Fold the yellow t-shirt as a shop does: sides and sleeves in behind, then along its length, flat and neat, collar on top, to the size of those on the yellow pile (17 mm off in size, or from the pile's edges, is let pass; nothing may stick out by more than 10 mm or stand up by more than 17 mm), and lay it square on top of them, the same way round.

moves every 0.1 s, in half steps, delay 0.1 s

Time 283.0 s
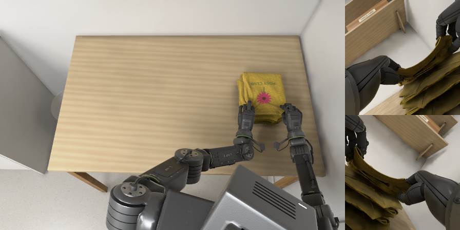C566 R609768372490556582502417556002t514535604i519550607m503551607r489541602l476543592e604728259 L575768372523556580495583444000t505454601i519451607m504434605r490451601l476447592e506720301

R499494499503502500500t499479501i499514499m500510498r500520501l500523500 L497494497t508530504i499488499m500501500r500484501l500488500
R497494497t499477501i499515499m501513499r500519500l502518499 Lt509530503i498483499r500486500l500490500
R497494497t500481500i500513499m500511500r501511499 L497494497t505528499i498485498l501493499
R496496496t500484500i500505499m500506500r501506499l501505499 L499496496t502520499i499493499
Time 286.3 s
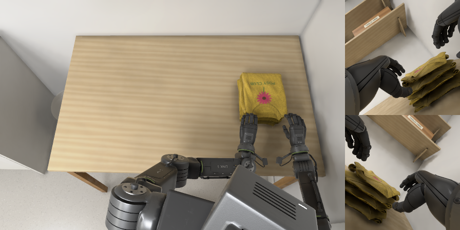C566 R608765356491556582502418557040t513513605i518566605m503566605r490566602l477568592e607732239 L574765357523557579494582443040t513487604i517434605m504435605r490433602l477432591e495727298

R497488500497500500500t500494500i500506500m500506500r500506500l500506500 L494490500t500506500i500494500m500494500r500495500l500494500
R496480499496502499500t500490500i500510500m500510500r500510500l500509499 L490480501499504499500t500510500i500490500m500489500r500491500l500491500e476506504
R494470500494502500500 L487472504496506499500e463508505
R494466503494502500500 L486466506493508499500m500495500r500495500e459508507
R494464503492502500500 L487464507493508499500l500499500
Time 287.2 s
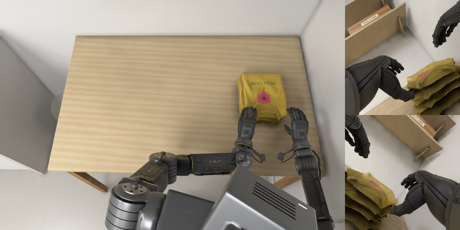C566 R607756357492562578504422563060t512503605i518576605m503576605r490576602l477577591e610730237 L572756359529562573491578438060t512497604i517424605m504424605r490424602l477423591e483728302

R496466510487500501500 L489466514489504500500
R496468513486500500500 L490468518489502500500
R497468514486500500500 L491470520487500501500
R497468517486500500500 L493470521486500500500
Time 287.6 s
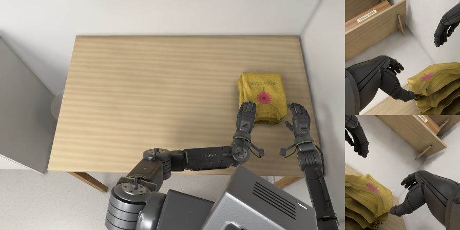C566 R607751359492568573504427568060t512503605i518576605m503576605r490576602l477577591e613728238 L571751361530566568489574433060t512497604i517424605m504424605r490424602l477423591e480726305

R496470518484500501500 L491472523484500501500
R497470523483500500500 L493472524484500501500e493482527
R497474525482500501500e534472537 L493474527483500503500e494478534
R498474527482500501500e534468543 L494474528482500501500e497476534
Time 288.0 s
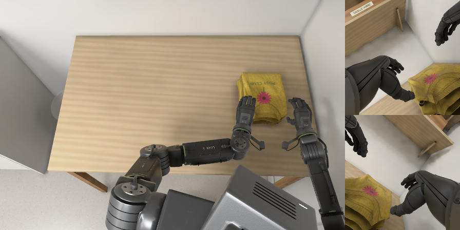C566 R607746363492574566504434575060t512503605i518576605m503576605r490576602l477577591e618725243 L570746365530573562489567427060t512497604i517424605m504424605r490424602l477423591e479724309

R498476530482500501500e531466545 L493476530480500503500
R498478530482500501500 L494478531480500503500
R497480531480500500500 L494478531483500503500
R498482533480500500500 L496482530483500503500
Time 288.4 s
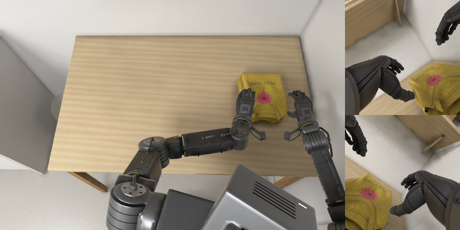C566 R607743368491581558505442581060t512503605i518576605m503576605r490576602l477577591e622720250 L569743370528580554488558420060t512497604i517424605m504424605r490424602l477423591e479720313

R500484531483500500500 L497482531483500503500
R500484531483500500500 L498486530483500503500
R500486531484500501500 L498488530483500503500
R498488530484500501500 L498490527483500503500
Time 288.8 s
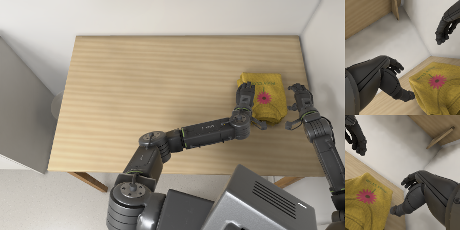C566 R607741373491587549505451587060t512503605i518576605m503576605r490576602l477577591e624715258 L569741375527585545487550414060t512497604i517424605m504424605r490424602l477423591e480717316

R498492524486500500500 L498492524486500503500
R498494516 L497494514490500501500
R497496508494500500500 L497496506
R499496501
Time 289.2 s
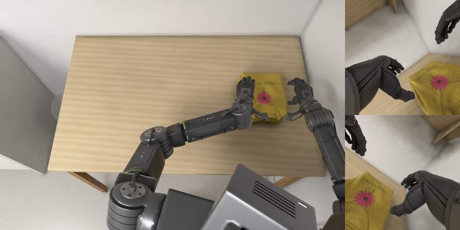C566 R607740377491590543505457590060t512503605i518576605m503576605r490576602l477577591e624712263 L569740379525589539486543411060t512497604i517424605m504424605r490424602l477423591e481715318

hold
hold
hold
Rt504502501i500503500
Rt526517499i501513497m500509501r500504500l500501500
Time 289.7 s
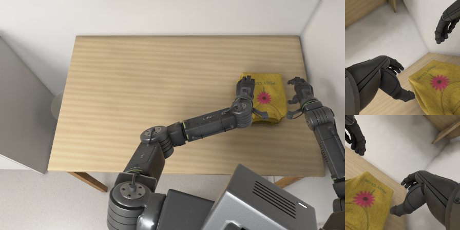C566 R607740377490590542506458591060t513503605i518576605m503576605r490576602l477577591e624712264 L569740379525589538486543411060t512497604i517424605m504424605r490424602l477423591e481715318

Rt544538489i503530489m500526498r499514498l498506498
Rt542557473i504534483m500537491r497529492l494513493
Rt515563462i503525484m501537484r496534486l491521485
Rt490550467i502514489m501526484r497526486l492519484
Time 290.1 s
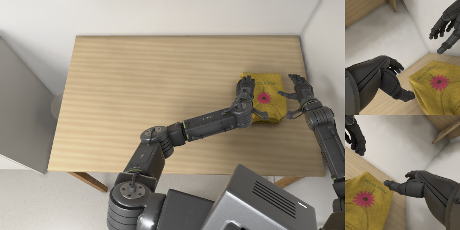C566 R607740377490590542506458591041t564559581i521612590m503614597r487604595l471591584e624712264 L569740379525589538486543411060t512497604i517424605m504424605r490424602l477423591e481715318

Ri501507493
Rt490510493i501505494m500506494r499507494l498505494
Rt495504499i500503496r499505495
R493498501i500503497 L492498500500502500500
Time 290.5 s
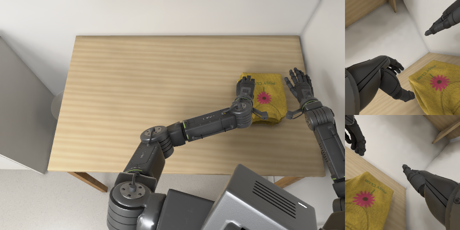C566 R607740377490590542506458591024t549586562i522618584m504628586r485620584l466603572e624712264 L569740379525589538486543411060t512497604i517424605m504424605r490424602l477423591e481715318

R483500508r500502498 L483496503497502500500
R474500517500500497500i500502497 L473494504496502501500
R467502521i500502497 L466492505494502500500
R463502525500500494500i500500499 L460492505493504501500
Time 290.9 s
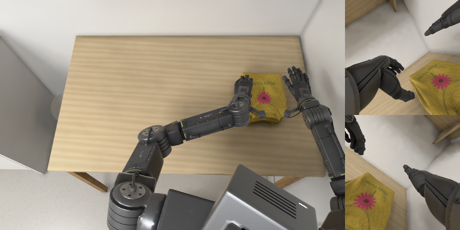C566 R604740380491590542505458591025t547587563i522621581m504628586r485622582l466603571e622713266 L566739380525590536485541410060t512497604i517424605m504424605r490424602l477423591e478715319

R462504527 L456490507493504501500
R460504528499500496500 L453490507493504501500e457486514
R456504529499500496500 L452490508493504501500
R455502531500502494500 L450490507491504503500
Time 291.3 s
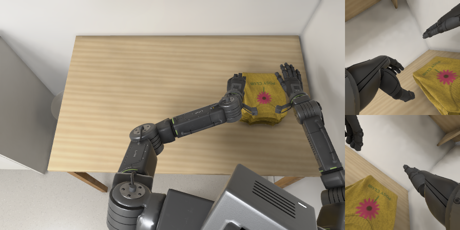C566 R598742385493591541504459591024t547587563i522620581m504628586r485622582l466603571e616714272 L559738381525591532483537409060t512497604i517424605m504424605r490424602l477423591e471713320

R453504532 L450490507490504501500
R456504532500502494500 L450490507490504501500
R454504534 L450488507490506501500
R454502534500500494500 L449488508491506503500
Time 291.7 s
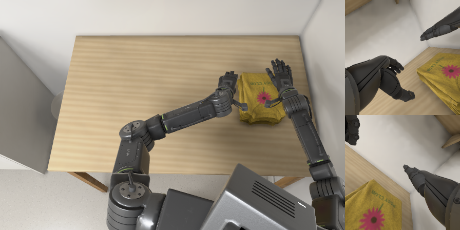C566 R591742391496591541504459591024t547587563i522620581m504628586r485622582l466603571e609714278 L551737382525593526480532407060t512497604i517424605m504424605r490424602l477423591e464711321

R455504531 L449488508491504503500
R456504529500500494500 L450490507491504503500
R457504528 L453490507491504503500
R459504527500500494500 L456490507490504501500
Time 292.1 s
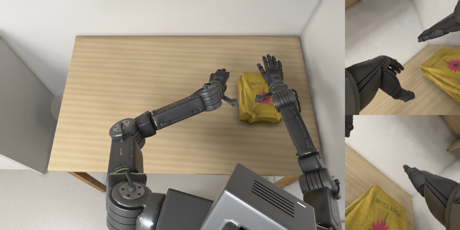C566 R584744396498591541503459591024t547587563i522620581m504628586r485622582l466603571e602713284 L542735384524595521477527406060t512497604i517424605m504424605r490424602l477423591e456709322

R462502527 L459492507493504501500
R466502525 L463492505493504501500
R469502522500502497500 L467492504493504501500e472480505
R476500515 L472492503
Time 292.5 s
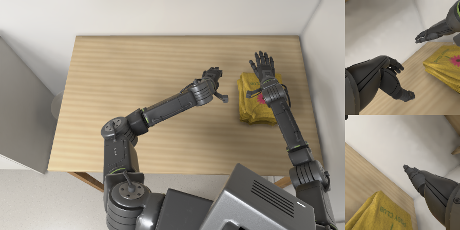C566 R578744401500591541502459591024t547587563i522620581m504628586r485622582l466603571e595711289 L536734385524596516475522406060t512497604i517424605m504424605r490424602l477423591e451706322

hold
hold
hold
hold
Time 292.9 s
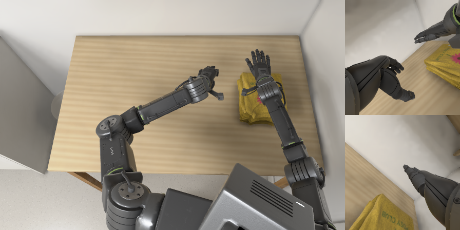C566 R576744402501591541502459591024t547587563i522620581m504628586r485622582l466603571e593711290 L534734385524596515474521406060t512497604i517424605m504424605r490424602l477423591e449705323

hold
hold
L501500499
R503500497 L503500497
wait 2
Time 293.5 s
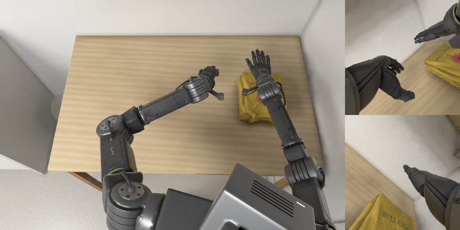C566 R576745402501591541502459591024t547587563i522620581m504628586r485622582l466603571e593711290 L534734386524596515474521406060t512497604i517424605m504424605r490424602l477423591e449705323

hold
hold
R500502497 L500502497
R500512497e504506504 L501514499e504514501
R500530497e504524504 L501530499e504532501
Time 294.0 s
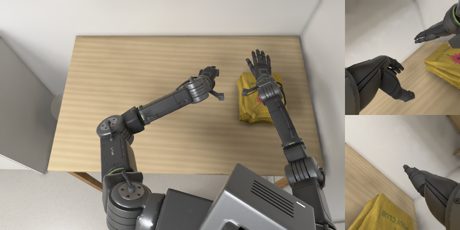C566 R577745402501591541502459591024t547587563i522620581m504628586r485622582l466603571e593711290 L534735385524596515474521406060t512497604i517424605m504424605r490424602l477423591e449705323

R501548499e501542504 L501548499e504548501
R501562499e496552504 L500562497e504558499
R500562497e494554503 L500564497e504560499
R499556496e497552503 L500558497e503556500
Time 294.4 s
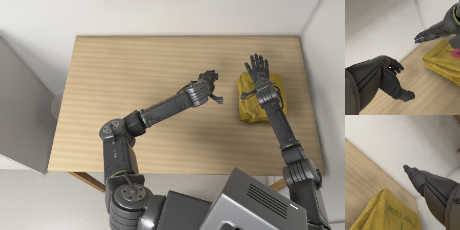C566 R577755403501591541502459591024t547587563i522620581m504628586r485622582l466603571e594719290 L534744386524596515474521406060t512497604i517424605m504424605r490424602l477423591e450714322

R499552496e497552503 L500554497e503554500
R500550497e497550503 L500552497e504554501
R500552497e497550503 L500552497e504554501
R500550497e497550503 L500550497e504552501
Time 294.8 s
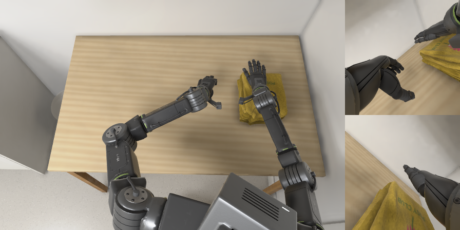C566 R577764402501591541502459591024t547587563i522620581m504628586r485622582l466603571e594728290 L534753386524596515474521406060t512497604i517424605m504424605r490424602l477423591e450723322

R500542497e500548503 L500542497e501548504
R500526497e503536503 Le501534504
Re501518504
hold
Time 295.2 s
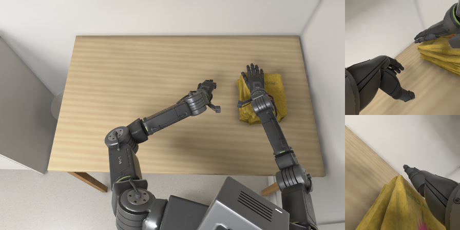C566 R577770403501591541502459591024t547587563i522620581m504628586r485622582l466603571e594735290 L534759385524596515474521406060t512497604i517424605m504424605r490424602l477423591e449730323

hold
hold
R500504497
R500510497503498500500
R500516497
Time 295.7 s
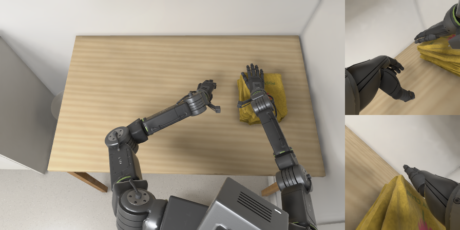C566 R577770402501591541502459591024t547587563i522620581m504628586r485622582l466603571e594735290 L534759385524596515474521406060t512497604i517424605m504424605r490424602l477423591e449730323

R500518497503498500500
R499520499503498500500
R499522499504498499500
R499522499
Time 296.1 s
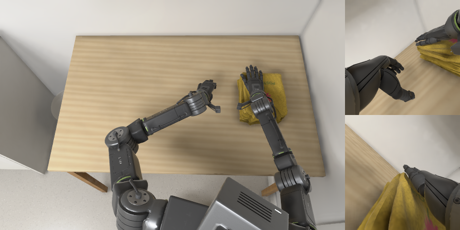C566 R576774403501590543501457590024t547587563i522620581m504628586r485622582l466603571e593736290 L534759385524596515474521406060t512497604i517424605m504424605r490424602l477423591e449730323

R500520497503498500500
R500518497503498500500
R499516496
R499510496503500500500
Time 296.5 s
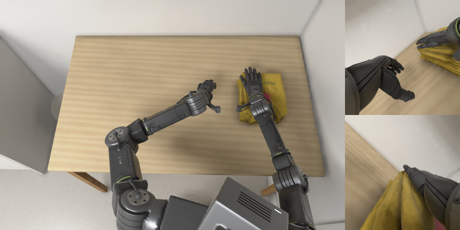C566 R576777403500590544500456590024t547587563i522620581m504628586r485622582l466603571e592737290 L534759385524596515474521406060t512497604i517424605m504424605r490424602l477423591e449730323

hold
R499500499
hold
hold
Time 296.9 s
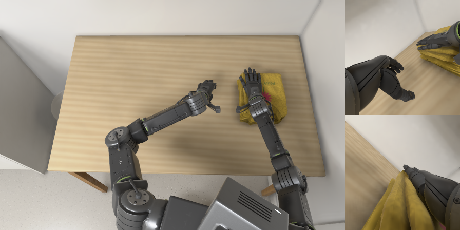C566 R576778403500589545500455589024t547587563i522620581m504628586r485622582l466603571e591737290 L534759385524596515474521406060t512497604i517424605m504424605r490424602l477423591e449730323

hold
R501500496
R501504496
R501508496
R500510497
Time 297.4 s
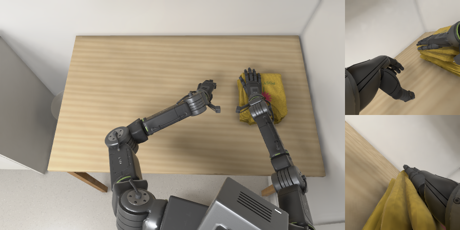C566 R576779403500589545500455589024t547587563i522620581m504628586r485622582l466603571e591737290 L534759385524596515474521406060t512497604i517424605m504424605r490424602l477423591e449730323

R500510497
R500508497
R500506497
R500508497
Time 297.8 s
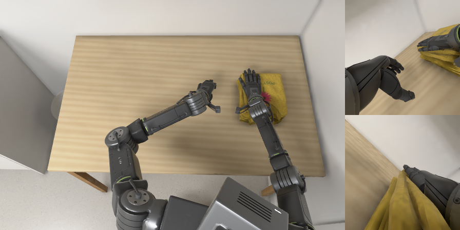C566 R576781403500589545500455589024t547587563i522620581m504628586r485622582l466603571e590737290 L534759385524596515474521406060t512497604i517424605m504424605r490424602l477423591e449730323

R500508497
R500508497
hold
R500504497t499500500 L501500499
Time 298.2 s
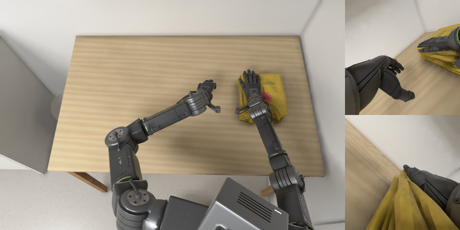C566 R576782403500589545500455589024t547587563i522620581m504629586r485622582l466603571e589737290 L534759385524596515474521406060t512497604i517424605m504424605r490424602l477423591e449730323

R501504499
Ri500500501
R500504497
R500506497t501500500
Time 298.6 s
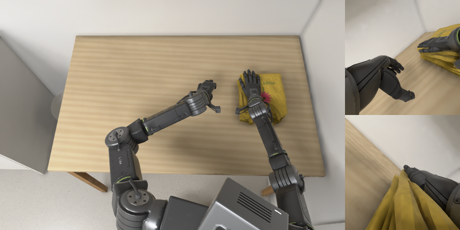C566 R576782403500589545500455589025t546587562i522621581m504629586r485622582l466603571e589737290 L534759385524596515474521406060t512497604i517424605m504424605r490424602l477423591e450730323

hold
hold
Ri501499500
hold
Ri501499500
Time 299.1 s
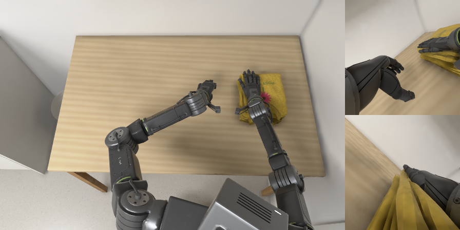C566 R576782403500589545500455589024t547587562i522620581m504629586r485622582l466603571e589737290 L534759385524596515474521406060t512497604i517424605m504424605r490424602l477423591e450730323

Rt499500500
R500498497i500500501
R500494497
R500488497
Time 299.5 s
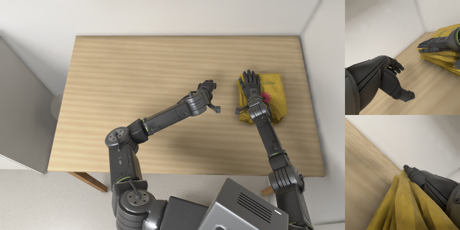C566 R576782403500590544500456590024t546587562i523621581m504629586r485622582l466603571e589737290 L534759386524596515474521406060t512497604i517424605m504424605r490424602l477423591e450730323

R500480497
R500472497
R501466496
R501464496i500500499
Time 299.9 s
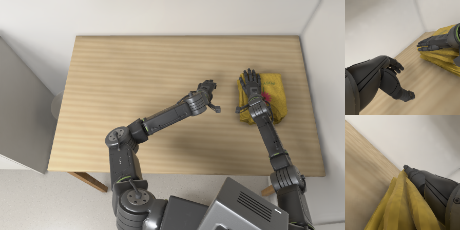C566 R576778403500589545500455589024t546587562i523620582m504629586r485622582l466603571e591737290 L534759386524596515474521406060t512497604i517424605m504424605r490424602l477423591e450730323

R501464496
R500464497
R500466497
R500472497
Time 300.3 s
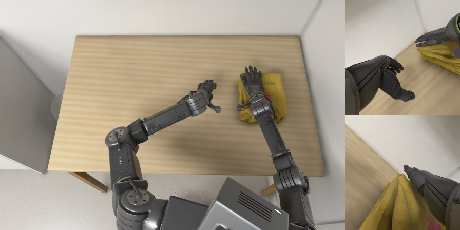C566 R576773403500589545500455589024t546587562i523620581m504629586r485622582l466603571e593737289 L534759386524596515474521406060t512497604i517424605m504424605r490424602l477423591e450730323

R500480497 L500498497
hold
hold
hold
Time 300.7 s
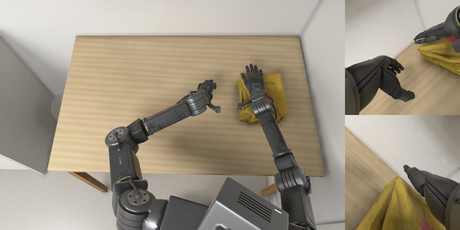C566 R576770403500589545500455589024t546587562i523620581m504629586r485622582l466603571e594737289 L534759385524596515474521406060t512497604i517424605m504424605r490424602l477423591e449730323

hold
R511494494497500500500 L507496499500498500500t500503500i500497500m500497500r500497500l500497499
R523488492496502501500 L516494502499496499500
R534482489491502503500 L523492503497494497500
R541480485489502503500 L527490504496492499500
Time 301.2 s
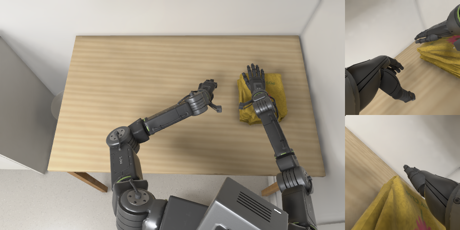C566 R579769402500590543501457590024t546587562i523620581m504629586r485622582l466603571e596736289 L536758386524596514476520405065t512500604i518422605m504422605r490421602l477420590e452730323

R545476483489502503500 L528490506496492499500
R548474483487504501500 L530490507497492497500
R550472482487504501500 L532488507496492496500
R552472482487504501500 L534488509496490496500
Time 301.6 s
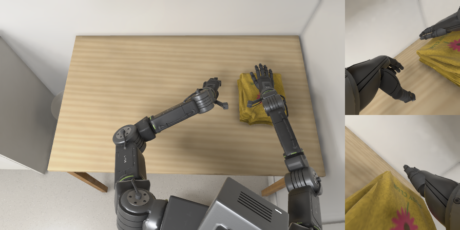C566 R587765399500593536503464593024t546587562i523620581m504629586r485622582l466603571e602733288 L541757387525596513481518404066t512500604i518422605m504422605r490421602l477420590e457730325

R555472479486504503500 L535486507496490496500
R557470481486504503500 L535488507497490497500
R557470481484504501500 L535488507497490497500
R557470481484504501500 L535488507497490497500
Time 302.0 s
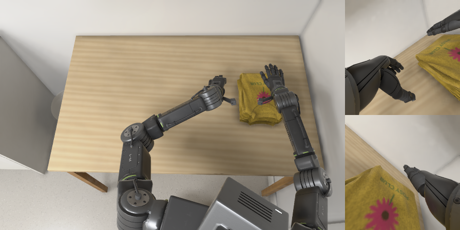C566 R596761396499596529506472596024t546587562i523620581m504629586r485622582l466603571e608730287 L547755389526596512486516402066t512500604i518422605m504422605r490421602l477420590e465730326

R554470481486504503500e533468502 L537488509496490496500
R554470481486504503500 L535488507496490496500
R552472482486502503500 L534488506494490497500
R552472482486502503500 L532488507496490496500
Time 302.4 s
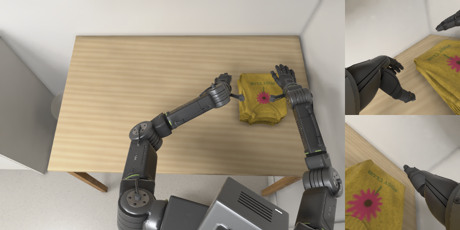C566 R605757393498598521508480598024t546587562i523620581m504629586r485622582l466603571e614725287 L553754391528596511493513401066t512500604i518422605m504422605r490421602l477420590e472729328

R548474483487504501500 L530488507497492497500
R545476483487504501500 L528490506497492497500
R540478486490504501500 L524490504497492497500e531482509
R535480488492502500500 L521492504497494497500e527478510
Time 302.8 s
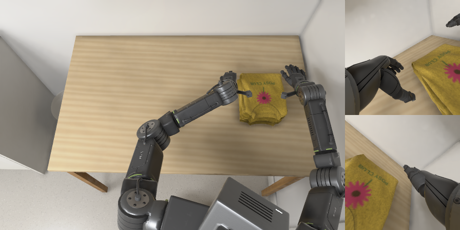C566 R613753390497599514510487599024t546587562i523620581m504629586r485622582l466603571e617722287 L558752392529595510498511401066t512500604i518422605m504422605r490421602l477420590e478727328

R523486489494502500500 L513494502499496499500e517482509
hold
R501496496
L499498499
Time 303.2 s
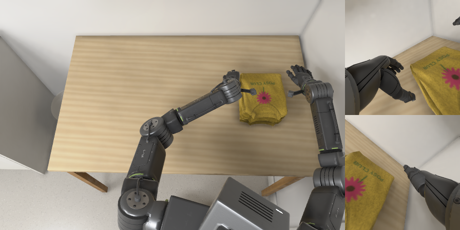C566 R616751389497599511511489599024t546587562i523620581m504629586r485622582l466603571e618720287 L560751392529595510499510401066t512500604i518422605m504422605r490421602l477420590e480725329

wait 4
R496498499 L496498499
hold
hold
hold
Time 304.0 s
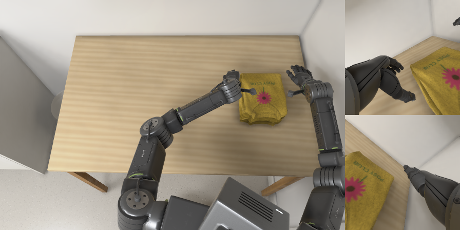C566 R616751389497599511511489599024t546587562i523620581m504629586r485622582l466603571e618720287 L560751393529595510499511401066t512500604i518422605m504422605r490421602l477420590e480725329

hold
Rt503499501i499499502
Rt516484510i498492509m500495505r500498502
Rt518460525i497483516m500485512r502491508l502498503
Rt499436537i496476518m500473517r503484513l505492509
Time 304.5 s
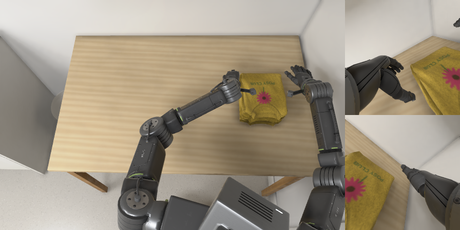C566 R616751389497599511511489599033t561572573i521612590m504622591r486618585l467603572e618720287 L560751393529595510499511401066t512500604i518422605m504422605r490421602l477420590e480725329

Rt463425532i497477514m500473513r504475516l507490511
Rt454440517m500477507r502482510l507490509
Rt466465503r501486506
Rt484484498
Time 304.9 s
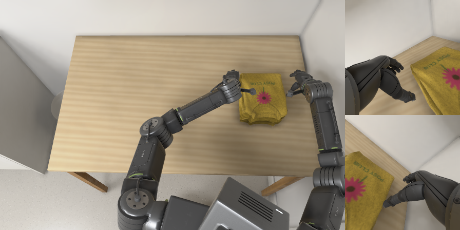C566 R616751389497599511511489599080t522496605i518590604m504592605r489594600l475591583e618720287 L560751393529595510499511401066t512500604i518422605m504422605r490421602l477420590e480725329

Rr500496502l502497502
Rt494497499
Rl501498502
R499500496 L499500499
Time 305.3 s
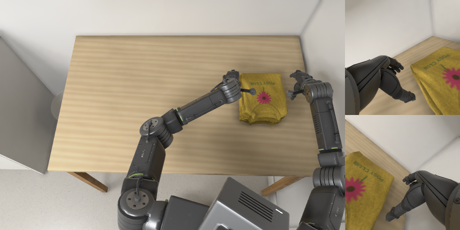C566 R616751389498599511511489599080t514489603i518590604m504590605r489590602l476589585e618720287 L560751393529595510499511401066t512500604i518422605m504422605r490421602l477420590e480725329

R501502493497498500500t499500500 L499504499497500500500e504492504
R504506487496496501500 L500508500494500500500e504486507
R507510484494496500500 L500510503493500499500e506484509
R507514484494496500500 L499512504493498499500e507486507
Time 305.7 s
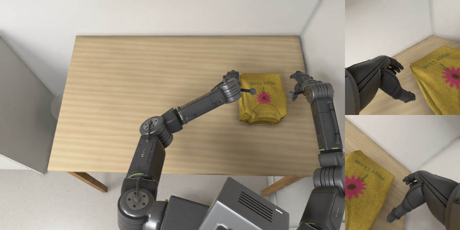C566 R617753388497600509510491599080t513489603i518590604m504590605r489590602l477586587e618720286 L560753393529595508499508400066t512500604i518422605m504422605r490421602l477420590e480723330

R509516486494496500500l500502499 L500516503492498500500
R509518486496494501500 L499518501492500500500
R507518484496496501500 L499520501
R506520486497496500500 L499520501494500500500
